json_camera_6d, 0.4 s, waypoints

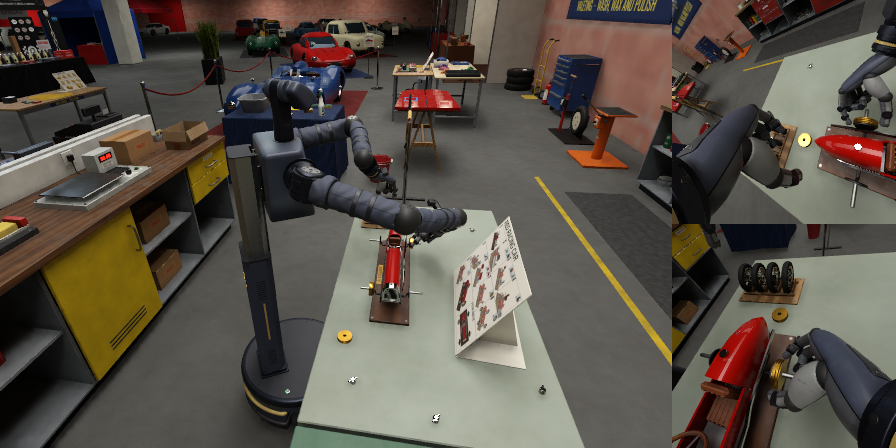R 312 71 1510, -68 66 30, 18 -25 95, 36, tips 15 12 124, 15 81 126, 6 44 72, -10 42 62, -22 40 56. L 206 -100 1528, 4 87 49, -83 31 -47, 42, tips 15 -7 124, 15 -86 126, 6 -43 74, -10 -40 66, -21 -39 59. Base. Camera 892, -3 -87 -49
{"right": {"position": [0.312, 0.071, 1.510], "rotation": [-0.709, -0.703, -0.056, 0.175, -0.253, 0.951], "gripper": 0.036, "thumb": [0.015, 0.012, 0.124], "index": [0.015, 0.081, 0.126], "middle": [0.006, 0.044, 0.072], "ring": [-0.010, 0.042, 0.062], "little": [-0.022, 0.040, 0.056]}, "left": {"position": [0.206, -0.100, 1.528], "rotation": [0.561, 0.388, -0.731, -0.827, 0.308, -0.471], "gripper": 0.042, "thumb": [0.015, -0.007, 0.124], "index": [0.015, -0.086, 0.126], "middle": [0.006, -0.043, 0.074], "ring": [-0.010, -0.040, 0.066], "little": [-0.021, -0.039, 0.059]}, "base": [0.000, 0.000, 0.000]}

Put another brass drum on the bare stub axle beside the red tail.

{"right": {"position": [0.352, 0.031, 1.492], "rotation": [-0.709, -0.703, -0.056, 0.176, -0.253, 0.951], "gripper": 0.036, "thumb": [0.015, 0.012, 0.124], "index": [0.015, 0.082, 0.126], "middle": [0.006, 0.044, 0.073], "ring": [-0.010, 0.040, 0.066], "little": [-0.022, 0.040, 0.058]}, "left": {"position": [0.206, -0.100, 1.528], "rotation": [0.561, 0.388, -0.731, -0.827, 0.308, -0.471], "gripper": 0.042, "thumb": [0.015, -0.007, 0.124], "index": [0.015, -0.086, 0.126], "middle": [0.006, -0.044, 0.073], "ring": [-0.010, -0.040, 0.066], "little": [-0.021, -0.039, 0.059]}, "base": [0.000, 0.000, 0.000]}
